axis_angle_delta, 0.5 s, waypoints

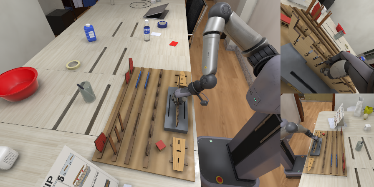R 428 -32 89, 6 -3 -100, 99 -13 6, 0, tips 14 32 104, 21 43 106, 5 44 105, -9 36 47. Base. Camera 536 488 711, 12 -68 -73, -99 -12 -5

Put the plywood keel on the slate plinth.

position: 0.0 -0.2 -0.3; rotation: -0.75 0.12 -0.65 0.1; gripper: 0.1; thumb: 0.2 1.3 -0.5; index: -0.2 -0.7 -0.3; middle: 0.0 -0.5 -0.3; ring: 0.0 0.0 0.0
base: 0.0 0.0 0.0
